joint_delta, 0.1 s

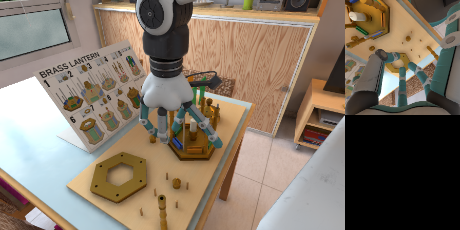R joints -19 10 133 -3 35 -73, 422 116 197, 3 -2 -100, -7 100 -2, 28, tips 0 -22 147, 111 -36 130, 13 18 147, -13 18 147, -113 -36 129. Torso joints 693. Camera 146 329 488, 63 -52 -58, -64 -77 -1

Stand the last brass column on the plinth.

R418485535520490495501t500500500i501500499m501501500r500500500l500500500
